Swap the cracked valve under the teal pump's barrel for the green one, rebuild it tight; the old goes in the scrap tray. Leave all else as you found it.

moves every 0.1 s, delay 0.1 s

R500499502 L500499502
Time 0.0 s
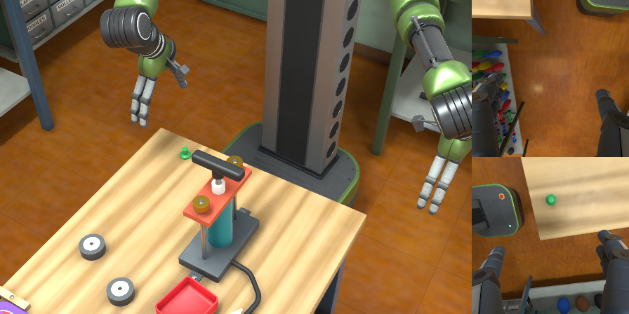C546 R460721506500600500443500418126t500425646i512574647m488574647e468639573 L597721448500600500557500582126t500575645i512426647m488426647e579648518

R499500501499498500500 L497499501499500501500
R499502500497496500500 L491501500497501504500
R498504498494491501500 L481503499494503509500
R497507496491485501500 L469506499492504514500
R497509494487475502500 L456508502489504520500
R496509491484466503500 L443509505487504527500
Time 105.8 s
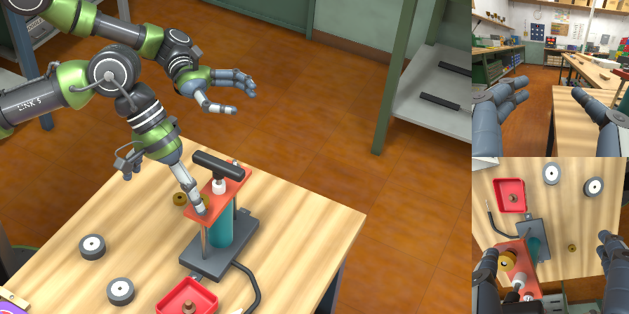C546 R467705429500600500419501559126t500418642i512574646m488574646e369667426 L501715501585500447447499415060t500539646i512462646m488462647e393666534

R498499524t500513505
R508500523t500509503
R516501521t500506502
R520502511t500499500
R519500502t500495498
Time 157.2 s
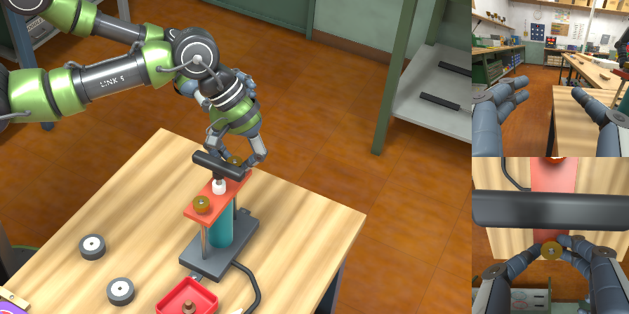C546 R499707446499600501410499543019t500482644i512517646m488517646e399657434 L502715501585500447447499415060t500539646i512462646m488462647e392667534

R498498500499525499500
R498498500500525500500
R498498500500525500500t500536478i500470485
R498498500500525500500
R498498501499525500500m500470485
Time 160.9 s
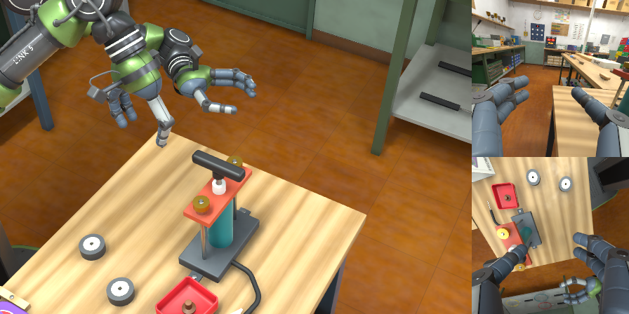C546 R461680441500600500424500565064t500459645i512540646m488540646e375666430 L501715501585500447447499415060t500539646i512462646m488462647e393666534

hold
hold
hold
hold
hold
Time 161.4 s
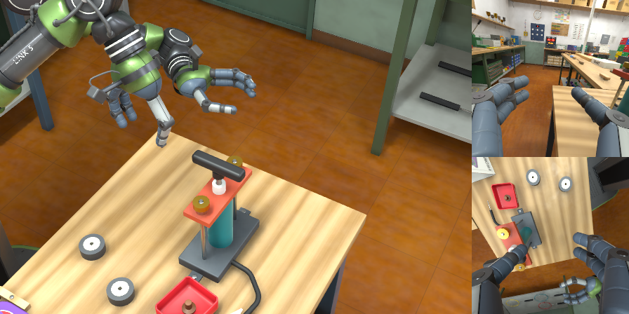C546 R461680441500600500424500565064t500459645i512540646m488540646e375666430 L501715501585500447447499415060t500539646i512462646m488462647e393666534

done
